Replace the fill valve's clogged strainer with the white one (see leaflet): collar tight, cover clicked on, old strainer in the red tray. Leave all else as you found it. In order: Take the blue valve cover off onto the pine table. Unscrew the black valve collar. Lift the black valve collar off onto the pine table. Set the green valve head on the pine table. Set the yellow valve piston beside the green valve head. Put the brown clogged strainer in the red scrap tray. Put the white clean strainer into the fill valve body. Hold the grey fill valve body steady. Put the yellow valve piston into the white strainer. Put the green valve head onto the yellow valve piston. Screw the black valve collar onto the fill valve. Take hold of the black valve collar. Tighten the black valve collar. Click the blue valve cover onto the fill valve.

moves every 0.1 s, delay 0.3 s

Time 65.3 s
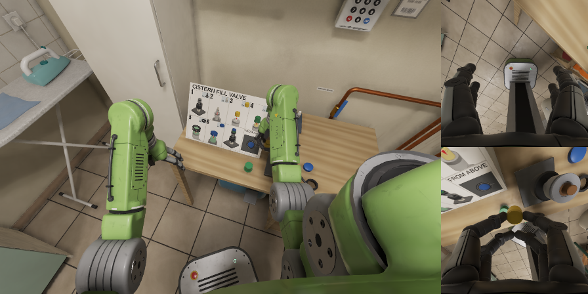C556 R541664360501600499576499435023t518482646i518520646m482507643r482492643e541621286 L447644325500600500596500528126t518574647i518426647m482426647r482574647e447608252

R459546493501517501500
R467549494501516501500
R478547495501512501500
R488542496501509501500
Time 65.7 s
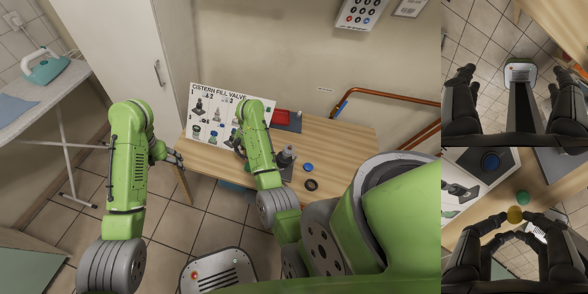C556 R522677360501600499559499420023t518482646i518520646m482507643r482492643e536628286 L447644325500600500596500528126t518574647i518426647m482426647r482574647e447608253

R495532497501505501500
R500523499501502501500
R501515499
R501510499
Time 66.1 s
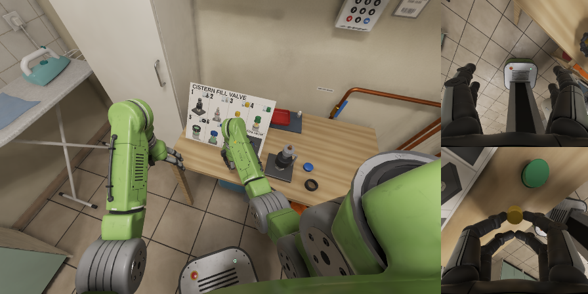C556 R512699358501600499542498409023t518482646i518520646m482507643r482492643e533636284 L447644325500600500596500528126t518574647i518426647m482426647r482574647e447608252

R500504500
R500501499
hold
hold
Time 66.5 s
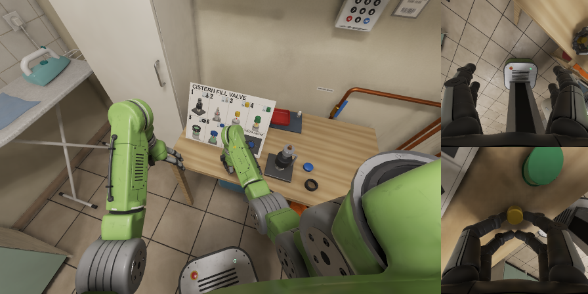C556 R512705358500600499542499409022t518482646i518520646m482507643r482492643e533637285 L447644325500600500596500528126t518574647i518426647m482426647r482574647e447608252

Rt500507498i500489497
R500499499t500502499i500496499
Rt500499500i500501500m500501500r500499500
Rt500499500i500501500m500502500r500498500
Rt500498500i500502500m500503500r500497500
R501498499t500498500i500502500m500503500r500497500
R501490499t500494500i500506500m500509501r500491501
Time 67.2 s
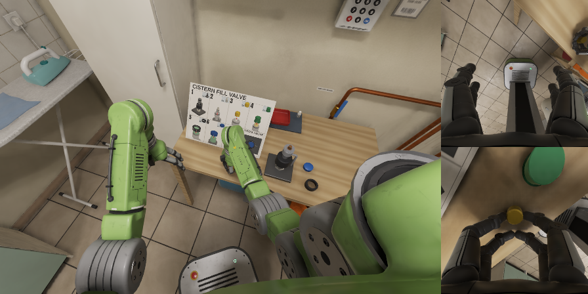C556 R512705358500600500542500409026t518480646i518522647m482508643r482491643e533637284 L447644325500600500596500528126t518574647i518426647m482426647r482574647e447608253

R500480500t500490500i500511500m500517503r500483503
R502469500500497500500i500508500m500517503r500483503
R505460500500493500500i500504500m500514503r500487503
R512450502500490500500r500493501
R519445504499487500500m500504501r500496501
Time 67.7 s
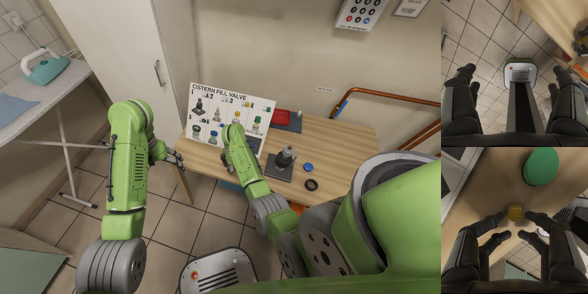C556 R512700358500600500542500409041t518472647i518529647m482520644r482480645e534636284 L447644325500600500596500528126t518574647i518426647m482426647r482574647e447608252

R529446505499484499500
R538450504499483499500
R546457503499483499500m500501500r500499500
R551463502499483499500
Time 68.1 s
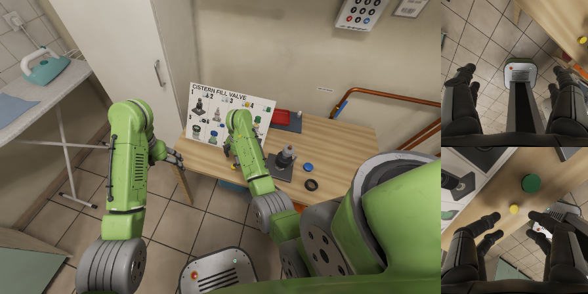C556 R518678359500600500557501418046t518469647i518531647m482530647r482470647e536629285 L447644325500600500596500528126t518574647i518426647m482426647r482574647e447608253

R555469500499483499500
R558474497500483499500
R558480493500485500500
R556486490499487499500
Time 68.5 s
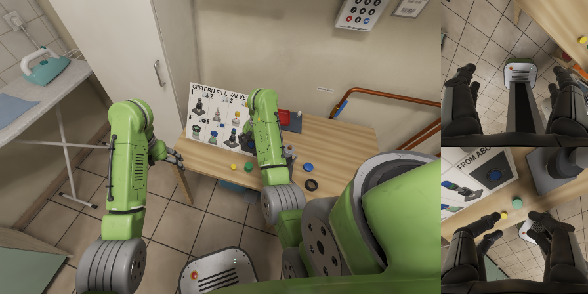C556 R535662361500600500573500432046t518469647i518531647m482531647r482469647e540621286 L447644325500600500596500528126t518574647i518426647m482426647r482574647e447608253

R546493489499490499500
R533499490500493499500
R520502493500496499500
R511502496500498499500
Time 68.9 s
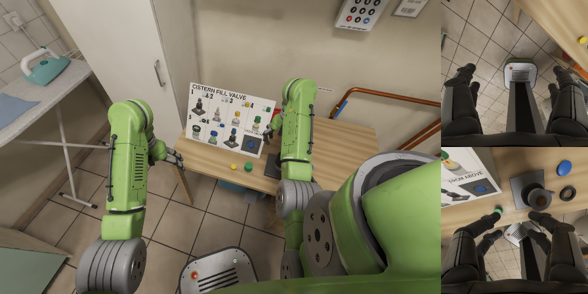C556 R559654358499600500587501450046t518469647i518531647m482531647r482469647e547613285 L447644325500600500596500528126t518574647i518426647m482426647r482574647e447608253

R505503497
R502502498500499499500
R500501498
hold
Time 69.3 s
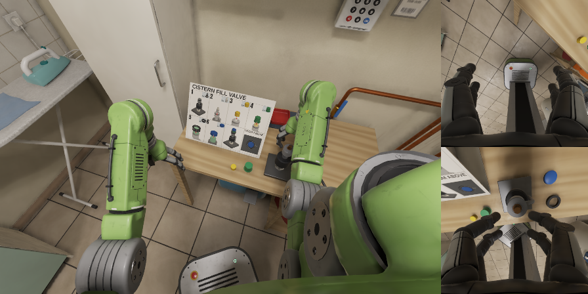C556 R570654355500600500590500456046t518469647i518531647m482531647r482469647e550613284 L447644325500600500596500528126t518574647i518426647m482426647r482574647e447608253

R500500499
hold
hold
hold
R499505498t500505500i500494500m500494500r500506500
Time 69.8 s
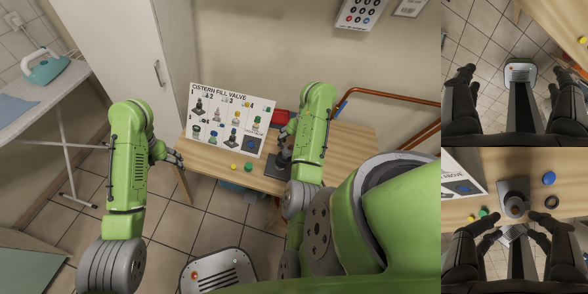C556 R570655355501600500590500457046t518469647i518531647m482531647r482469647e549613284 L447644325500600500596500528126t518574647i518426647m482426647r482574647e447608253

R500511498t500511500i500489500m500489500r500511500
R500513498t500512500i500488500m500488500r500512500
R500510499t500512500i500488500m500488500r500512500
R500507499t500508500i500491500m500491500r500509500
R500503499t500504499i500494498m500494498r500506498
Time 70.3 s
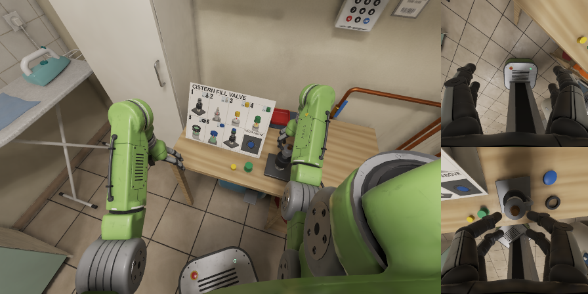C556 R570658355500600500590500457037t518474647i518527647m482527647r482473647e549615283 L447644325500600500596500528126t518574647i518426647m482426647r482574647e447608253

R500500499t500501500i500498500m500498500r500502500
Ri500499500m500499500r500501500
Rt500504499i500494499m500495499r500505499
Rt500508497i500489496m500489496r500511496
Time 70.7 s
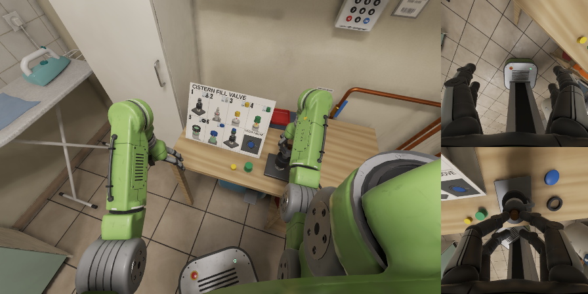C556 R571661355500600500590500457013t518486646i518514646m482514646r482486646e549617283 L447644325500600500596500528126t518574647i518426647m482426647r482574647e447608253

Rt500509497i500487495m500487495r500513495
Rm500491496r500509496
Rt500509497i500487495m500494498r500506498
hold
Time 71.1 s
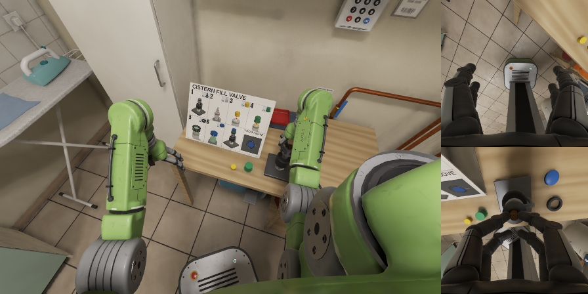C556 R571661355501600500590500457010t518487646i518513646m482508644r482492644e549617283 L447644325500600500596500528126t518574647i518426647m482426647r482574647e447608253

hold
R499493499m500494497r500506497
R499487499
R500484499
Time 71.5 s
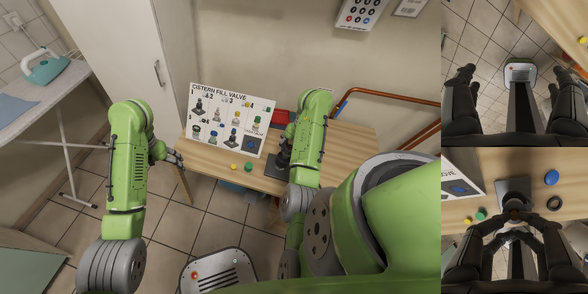C556 R571661355501600500590500457009t518487646i518513646m482506644r482494644e549617283 L447644325500600500596500528126t518574647i518426647m482426647r482574647e447608253

R500483499
R501483502
R502484508
R507488521
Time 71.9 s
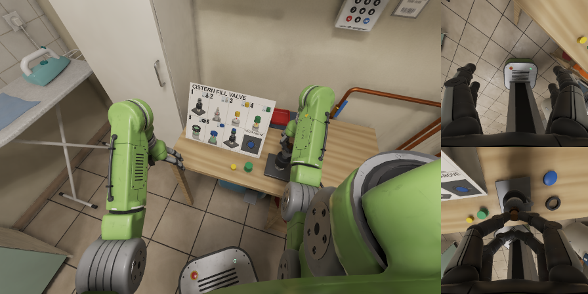C556 R571657355501600500590500457009t518487646i518513646m482506644r482494644e549614283 L447644325500600500596500528126t518574647i518426647m482426647r482574647e447608253

R511492532e510484533
R513494538e511483536
R512496537
R510498530501500500500
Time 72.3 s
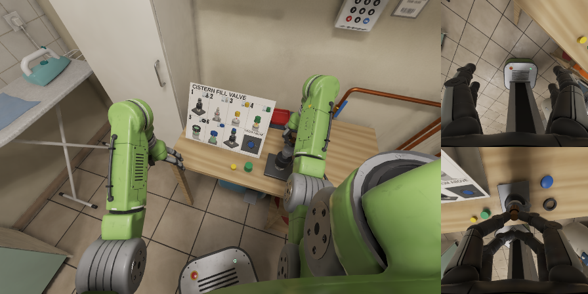C556 R573651362500600500590499457009t518487646i518513646m482506644r482494644e552608293 L447644325500600500596500528126t518574647i518426647m482426647r482574647e447608253

R507497521
R503497510
hold
hold
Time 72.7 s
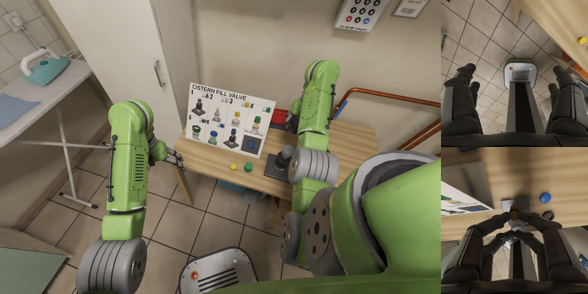C556 R578650376500600499590499457009t518487646i518513646m482506644r482494644e556603305 L447644325500600500596500528126t518574647i518426647m482426647r482574647e447608252

hold
hold
B506497500
B515492500
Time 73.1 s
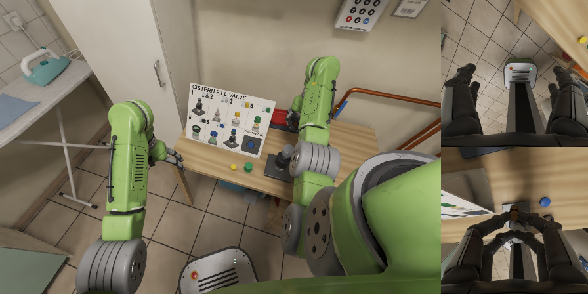C556 R579650378500600500590500457009t518487646i518513646m482506644r482494644e557603306 L447644325500600500596500528126t518574647i518426647m482426647r482574647e447608252

B526486500
B535481500
B543477500
B547475500
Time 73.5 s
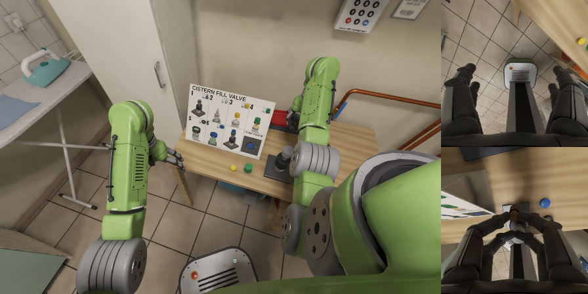C556 R579649379500600500590500457009t518487646i518513646m482506644r482494644e558603310 L447644326500600501596500528126t518574647i518426647m482426647r482574647e448609257

B550473500
B551473500
B549474500
B543476499
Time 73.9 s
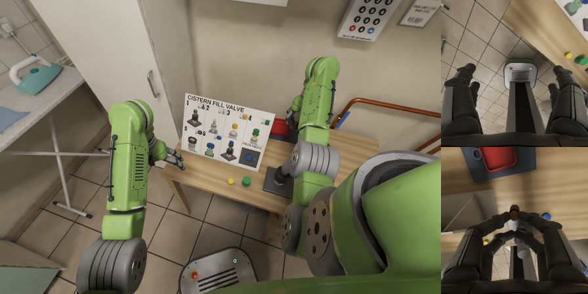C556 R579650378500600500590500457009t518487646i518513646m482506644r482494644e556603306 L447644325500600500596500528126t518574647i518426647m482426647r482574647e447608253

R499498497 B537480499
B529485500
B519490500
B508495500
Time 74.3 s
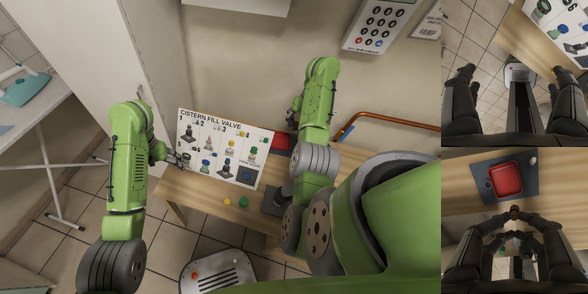C556 R579650377500600500590500457009t518487646i518513646m482506644r482494644e557603304 L447644324500600500596500528126t518574647i518426647m482426647r482574647e447608251

hold
hold
hold
hold
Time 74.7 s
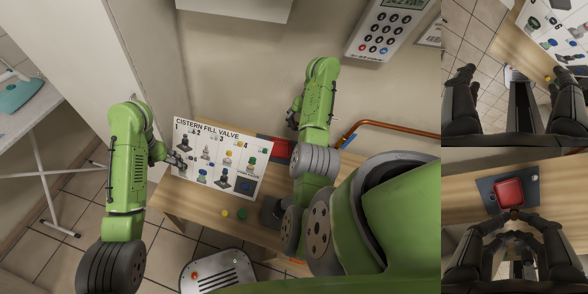C556 R578650376500600500590500457009t518487646i518513646m482506644r482494644e556603303 L447644323500600500596500528126t518574647i518426647m482426647r482574647e446608249

hold
hold
hold
hold
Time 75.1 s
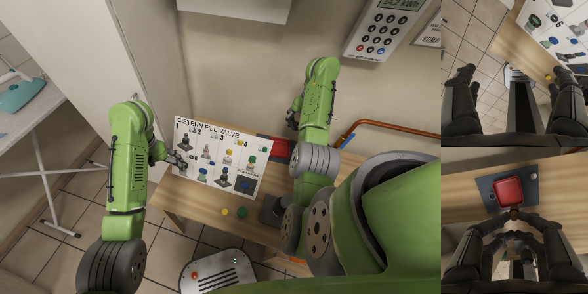C556 R579650378500600500590500457009t518487646i518513646m482506644r482494644e557603307 L447644325500600500596500528126t518574647i518426647m482426647r482574647e447608253

hold
R499507498
R499519499
R499534500
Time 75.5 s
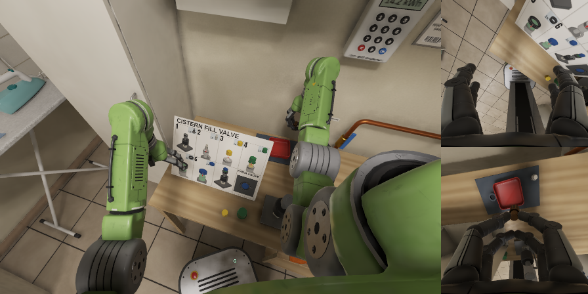C556 R579650378500600500590500457009t518487646i518513646m482506644r482494644e557603305 L447644325500600500596500528126t518574647i518426647m482426647r482574647e447608252

R500543500
R500549499
R499550498
R499547498
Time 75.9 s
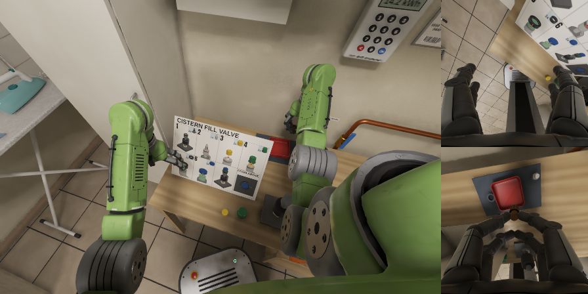C556 R579658378500600499590500457009t518487646i518513646m482506644r482494644e556608305 L447644325500600500596500528126t518574647i518426647m482426647r482574647e447608252

R499541498
R500532499
R500525499
R500519499
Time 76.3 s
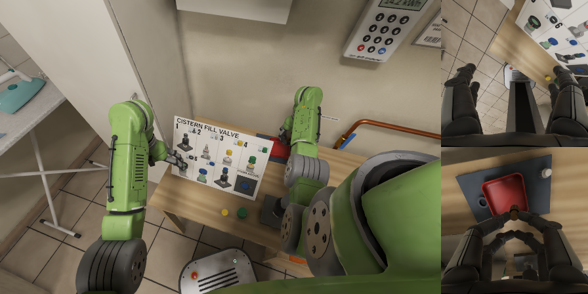C556 R578682378500600499590500457009t518487646i518513646m482506644r482494644e556618305 L447644325500600500596500528126t518574647i518426647m482426647r482574647e447608252

R499517499
R499513499
R499509499
hold
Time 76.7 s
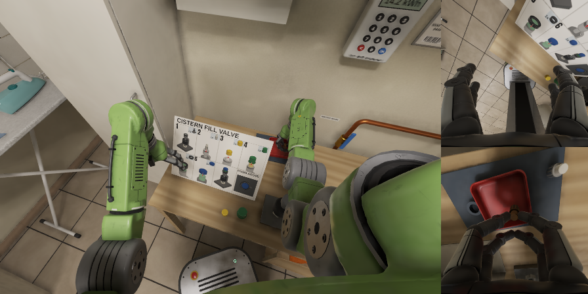C556 R579693378500600499590500457009t518487646i518513646m482506644r482494644e556621305 L447644325500600500596500528126t518574647i518426647m482426647r482574647e447608252

hold
hold
hold
Rt500505498i500494498m500497499r500503499
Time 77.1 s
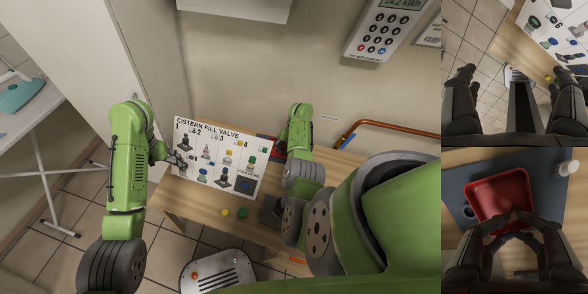C556 R579696378500600500590500457009t518488646i518513646m482506644r482494644e556622305 L447644325500600500596500528126t518574647i518426647m482426647r482574647e447608252

R500498499t500501500i500499500m500499500r500501500
Rt500499500i500501500m500501500r500499500
Rt500498500i500501500m500502500r500498500
Rt500498500i500502500m500502500r500498500
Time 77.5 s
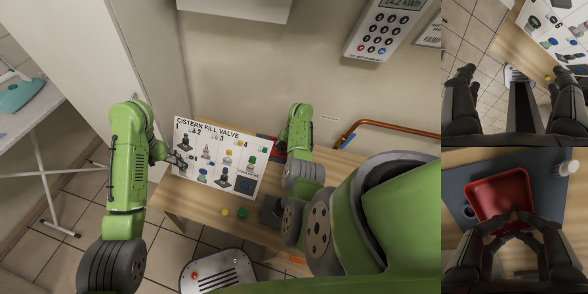C556 R579696378500600500590500457010t518487646i518513646m482506644r482493644e556622305 L447644325500600500596500528126t518574647i518426647m482426647r482574647e447608252

R499497498t500497500i500502500m500503500r500497500
R499490498t500492500i500508500m500511501r500489501
R502481499t500487500i500513500m500518502r500482502
R512472503t500487500i500514500m500519502r500481502
R524467506m500514501r500486501
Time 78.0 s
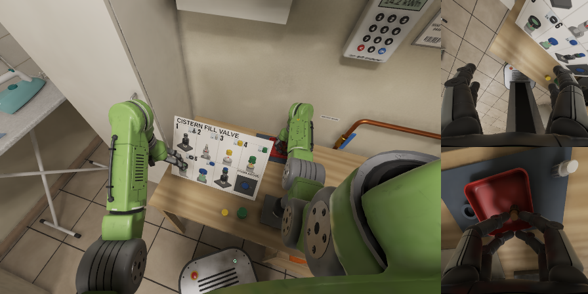C556 R579696378500600500590500457015t518485647i518515647m482509644r482491644e556622305 L447644325500600500596500528126t518574647i518426647m482426647r482574647e447608252

R537466510
R543470511
R538478509
R529486507
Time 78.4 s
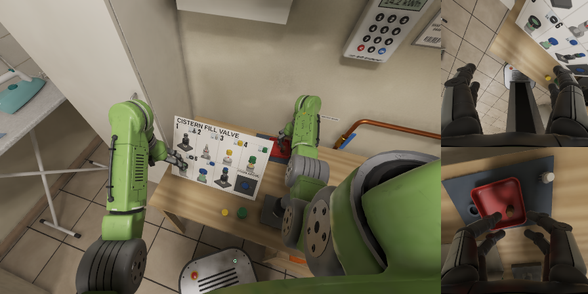C556 R584685379500600500590500457042t518471647i518529647m482527646r482473646e559618306 L447644325500600500596500528126t518574647i518426647m482426647r482574647e447608252

R518492504
R510495502
R505498500
R503499500
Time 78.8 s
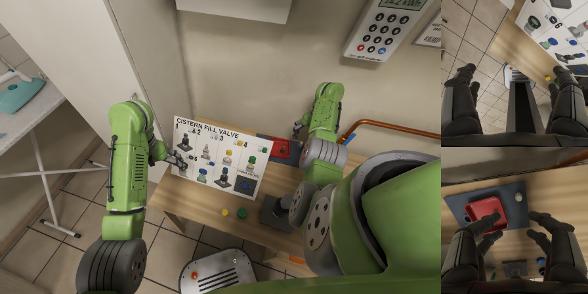C556 R601676384500600500590500457045t518470647i518531647m482530646r482470646e569607314 L447644325500600500596500528126t518574647i518426647m482426647r482574647e446608252

hold
R500500499
hold
hold
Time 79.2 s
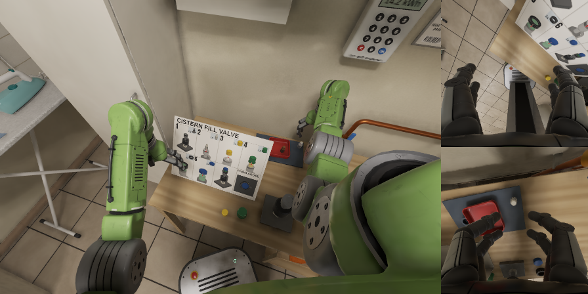C556 R603675385500600500590500457045t518470647i518531647m482530646r482470646e570606315 L447644325500600500596500528126t518574647i518426647m482426647r482574647e447608252

hold
R499501498 L499502499
R499508498e500507501 L499508499e500509502
R499516499e500515501 L500517498e500517501
R499522499e500520502 L500524498e500523501
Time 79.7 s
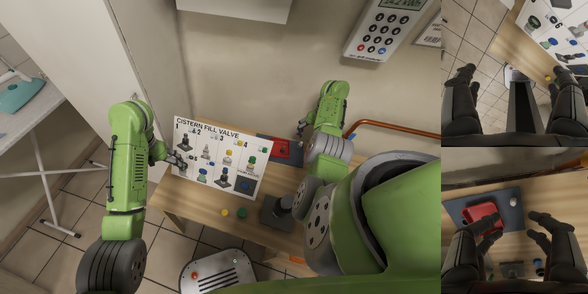C556 R604676385500600500590500457045t518470647i518531647m482530646r482469646e570606315 L447644325500600500596500528126t518574647i518426647m482426647r482574647e447609252

R499523499e500521501 L499524499e500523501
R499521499e500521501 L499521499e500522501
R499517499e500521501 L499518498e500519502
R499510499e500517501 L499512498e500514502
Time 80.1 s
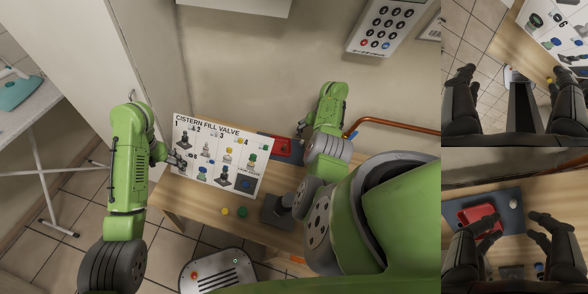C556 R603677384500600500590500457045t518470647i518531647m482530646r482469646e570607315 L447646325500600500596500528126t518574647i518426647m482426647r482574647e447611252

R499504498
R500499498 L500500499
hold
hold
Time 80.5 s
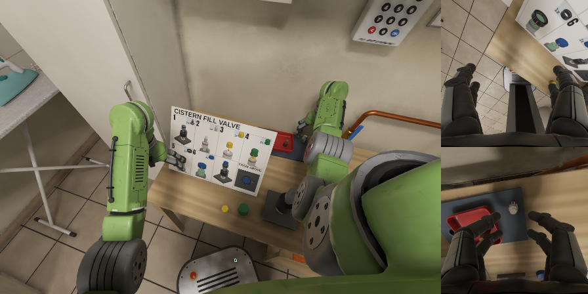C556 R603676385500600500590500457045t518470647i518531647m482530646r482469646e570606315 L447644325500600500596500528126t518574647i518426647m482426647r482574647e447609252

hold
R499505499t500505500i500495500m500496500r500504500
R499511500t500510500i500490500m500491500r500509500
R499512500t500512500i500488500m500489500r500511500
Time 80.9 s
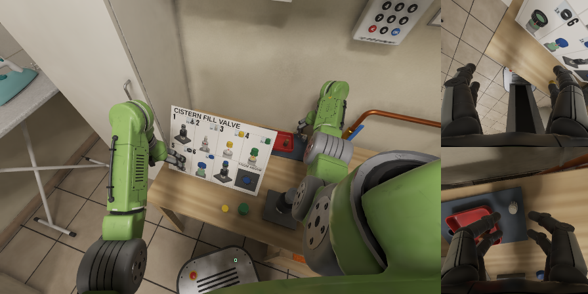C556 R603676384500600500590500457045t518470647i518531647m482530646r482469646e570607315 L447644325500600500596500528126t518574647i518426647m482426647r482574647e447609252

R499511499t500512500i500488500m500489500r500511500
R499508498t500511500i500488500m500489500r500511500
R499503499t500505500i500494500m500490500r500510500
Rt500504500i500494500m500496500r500504500
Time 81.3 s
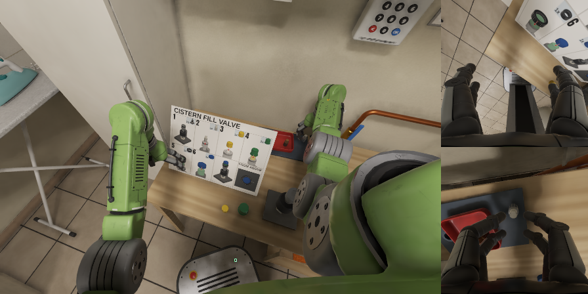C556 R603681385500600499590500457026t518480647i518521647m482522646r482478646e570607316 L447644325500600500596500528126t518574647i518426647m482426647r482574647e447609252

Rt500502499i500498499
Rt500505498i500493497m500497498r500503498
Rt500509496i500488495m500491496r500509496
Rt500510496i500485494m500489495r500511495
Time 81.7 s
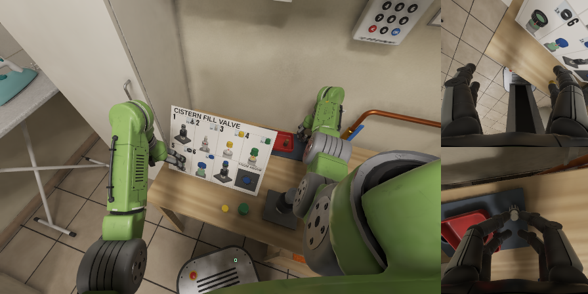C556 R603683385500600500590500457012t518487647i518514647m482513646r482487646e570608316 L447644325500600500596500528126t518574647i518426647m482426647r482574647e447609252

hold
Rm500495498
hold
L499499498
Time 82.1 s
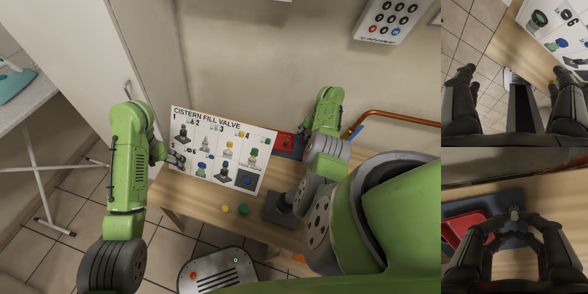C556 R603683385500600500590500457009t518488646i518513646m482506643r482494643e570608316 L447644325500600500596500528126t518574647i518426647m482426647r482574647e447609252

R500494498e500494501 L499494499e500495501
R500485498e500486501 L499487499e500487502
R499477499e500478501 L499479499e500479501
R499474498e500475501 L499475498e500475501
R499474498e500475501 L500474498e500475501
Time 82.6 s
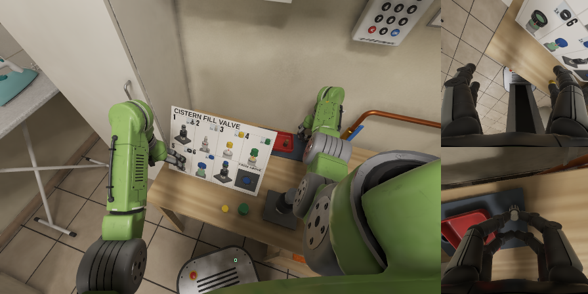C556 R604682385500600500590500457009t518488646i518513646m482506643r482494643e570608316 L447644325500600500596500528126t518574647i518426647m482426647r482574647e447609252

R499477498e500477502 L500477498e500478502
R499483499e500481502 L499484499e500484502
L499493499
hold
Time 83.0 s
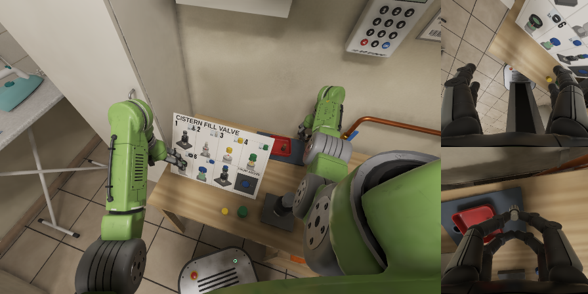C556 R603682385500600500590500457009t518488646i518513646m482506643r482494643e570609316 L447643325500600500596500528126t518574647i518426647m482426647r482574647e447609252

hold
hold
hold
R498490497
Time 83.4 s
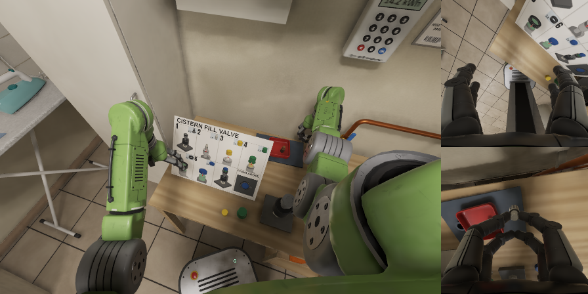C556 R603682385500600500590500457009t518488646i518513646m482506643r482494643e570607316 L447644325500600500596500528126t518574647i518426647m482426647r482574647e447608252

R495480494
R488472486
R481466479
R474463472
R470462467
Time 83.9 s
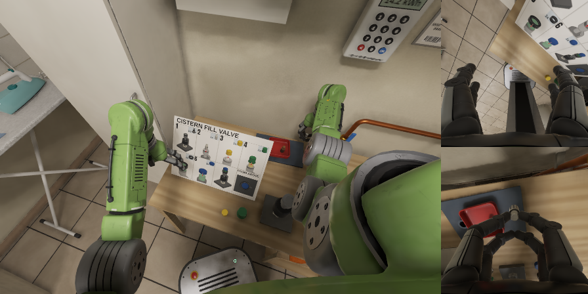C556 R602677383500600500590500457009t518488646i518513646m482506643r482494643e568608312 L447644324500600500596500528126t518574647i518426647m482426647r482574647e446608252

R468465464
R467468464
R468472465
R470476467
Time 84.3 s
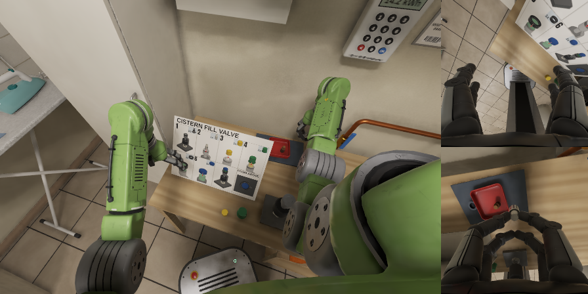C556 R591661372501600502590500457009t518488646i518513646m482506643r482494643e559610299 L447644325500600500596500528126t518574647i518426647m482426647r482574647e447608252

R476484473
R483491481
R491497490
R497499496
